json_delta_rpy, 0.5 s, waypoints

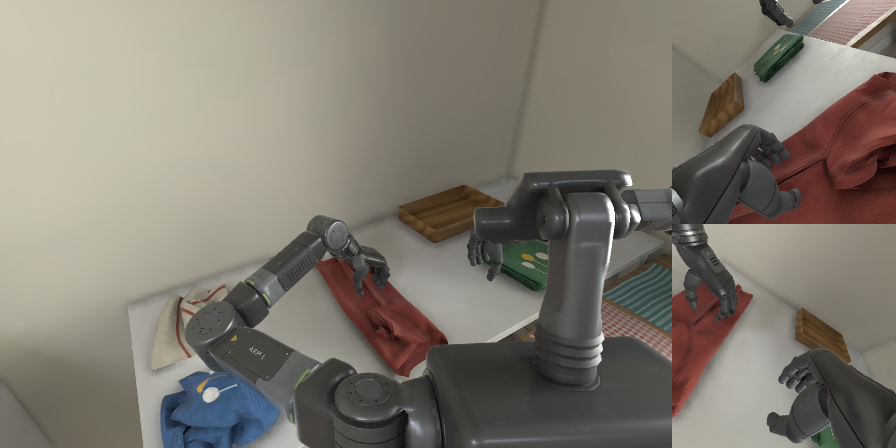R 483 -64 141, 0 0 -100, 97 24 0, 41, tips 15 19 124, 21 75 126, 5 75 125, -13 76 122, -28 78 109. L 556 179 35, 0 0 -100, -47 88 0, 41, tips 15 -18 125, 20 -75 126, 4 -75 125, -13 -76 122, -28 -78 109. Base. Camera -189 249 675, 86 1 -51, -2 -100 -5

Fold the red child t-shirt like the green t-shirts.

{"right": {"position": {"x": 2.9, "y": -7.1, "z": 0.6}, "rotation": {"roll": 0.3, "pitch": -0.1, "yaw": 4.2}, "thumb": {"thumb_x": 0.3, "thumb_y": 0.3, "thumb_z": -0.2}, "index": {"index_x": 0.0, "index_y": 0.2, "index_z": 0.0}, "middle": {"middle_x": 0.0, "middle_y": -0.1, "middle_z": 0.0}, "ring": {"ring_x": 0.0, "ring_y": -0.2, "ring_z": 0.0}}, "left": {"position": {"x": -0.3, "y": -0.4, "z": -15.7}, "thumb": {"thumb_x": 0.2, "thumb_y": 0.3, "thumb_z": 0.2}, "index": {"index_x": 0.0, "index_y": -0.2, "index_z": 0.0}, "middle": {"middle_x": 0.0, "middle_y": 0.3, "middle_z": 0.7}, "ring": {"ring_x": 0.0, "ring_y": 0.2, "ring_z": 0.0}, "little": {"little_x": 0.0, "little_y": -0.5, "little_z": -0.1}}}
